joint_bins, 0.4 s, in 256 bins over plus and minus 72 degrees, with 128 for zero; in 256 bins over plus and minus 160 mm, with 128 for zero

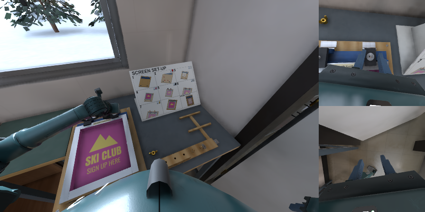R joints 75 132 -125 134 -136 45 71, 120 -489 -9, 16 -19 -97, -77 -64 -1, 50. L joints 46 52 -57 114 -151 77 64, 531 256 76, 63 10 -77, 16 -99 0, 34. Torso joints 373. Base. Head 0 43. Camera 112 0 507, 73 0 -68, 0 -100 0

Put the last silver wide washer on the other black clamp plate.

128 128 128 128 128 128 128 115 134 120 126 136 140 134 114 80 128 128 128 128 128 128
